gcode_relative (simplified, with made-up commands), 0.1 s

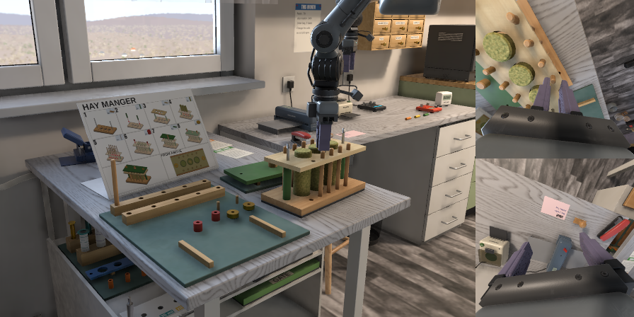R 254 -299 1042, 0 0 -100, 0 100 0, 94. L 140 556 927, 0 0 -100, -44 90 0, 21. Base. Camera -135 1695 1253, 40 -86 -30, -91 -42 0

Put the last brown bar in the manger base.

T2 G91 G1 X6.8 Y15.5 Z2.9 A0.0 B-0.1 C0.5 S29.7
